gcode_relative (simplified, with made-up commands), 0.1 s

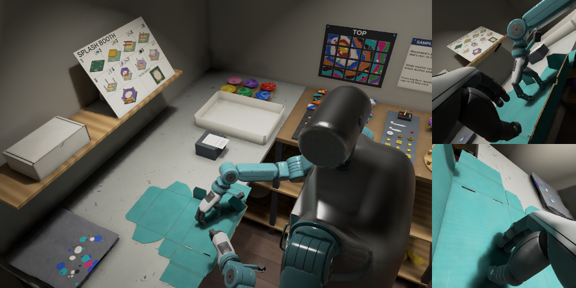R 474 -33 17, -1 -1 -100, 54 84 -1, 36, tips 16 19 124, 21 69 125, 4 71 125. L 350 118 117, 41 -32 -85, -67 53 -52, 39, tips 15 -20 124, 21 -74 126, 4 -74 125. Base. Camera 0 692 1129, 39 -66 -64, -88 -47 -5

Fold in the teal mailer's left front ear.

T1 G91 G1 X0.0 Y0.0 Z0.0 A0.0 B0.0 C0.0 S37.1
T1 M100 (thumb) -0.5 1.4 -0.2
T1 M100 (index) 0.2 1.0 0.0
T2 G91 G1 X-1.5 Y2.2 Z-14.7 A-0.5 B-0.4 C0.4 S39.2
